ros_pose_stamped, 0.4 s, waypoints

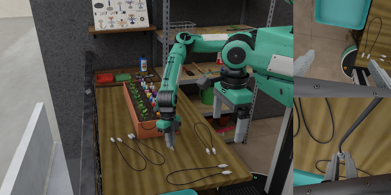R 637 55 902, -4 22 -98, -86 -50 -8, 13. L 581 382 1200, 0 0 -100, 0 -100 0, 110. Base. Camera 902 882 1569, -17 -88 -45, -98 20 -2
right_pose: {position: {x: 0.6374, y: 0.0554, z: 0.9016}, orientation: {x: -0.863, y: 0.492, z: 0.071, w: 0.085}}
right_gripper: {position: 0.0126}
left_pose: {position: {x: 0.5805, y: 0.3817, z: 1.2005}, orientation: {x: 1.000, y: 0.000, z: -0.001, w: 0.001}}
left_gripper: {position: 0.1100}
base: {forward: 0.0000, left: 0.0000, turn_left: 0.000}

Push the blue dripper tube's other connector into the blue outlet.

right_pose: {position: {x: 0.6319, y: 0.0087, z: 1.0486}, orientation: {x: -0.940, y: 0.324, z: -0.025, w: 0.107}}
right_gripper: {position: 0.0001}
left_pose: {position: {x: 0.5803, y: 0.3818, z: 1.2005}, orientation: {x: 1.000, y: 0.000, z: 0.000, w: 0.001}}
